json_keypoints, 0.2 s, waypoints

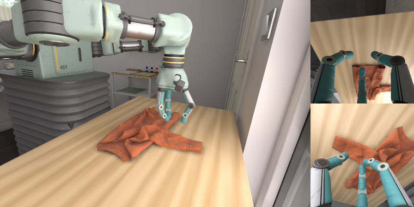R 606 -99 859, 0 0 -100, -100 3 0, 27, tips 0 -45 147, 8 5 147, -9 5 147. L 488 252 879, 0 0 -100, 91 41 0, 50, tips 0 33 147, 29 -16 147, -28 -17 147. Base. Camera 725 -540 1050, -34 89 -32, 93 37 5
{"right": {"points": [605.9, -99.3, 979.1, 629.5, -99.8, 859.2, 582.5, -98.1, 859.1], "thumb": [0.0, -45.1, 146.7], "index": [8.4, 4.7, 147.1], "middle": [-8.5, 4.9, 146.7]}, "left": {"points": [488.0, 251.9, 998.6, 520.0, 266.0, 878.6, 456.4, 237.1, 878.6], "thumb": [0.0, 33.1, 146.8], "index": [28.6, -16.3, 146.7], "middle": [-28.1, -16.8, 147.0]}, "base": [0.0, 0.0, 0.000]}

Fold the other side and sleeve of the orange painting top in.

{"right": {"points": [623.6, -92.6, 966.7, 647.9, -93.9, 846.9, 601.1, -91.8, 846.6], "thumb": [0.0, -44.6, 146.7], "index": [8.3, 4.5, 147.1], "middle": [-8.3, 4.6, 146.5]}, "left": {"points": [488.0, 252.0, 998.6, 520.0, 266.0, 878.6, 456.4, 237.1, 878.6], "thumb": [0.0, 33.2, 146.8], "index": [28.7, -16.3, 146.6], "middle": [-28.2, -16.9, 146.9]}, "base": [0.1, 0.1, 0.000]}
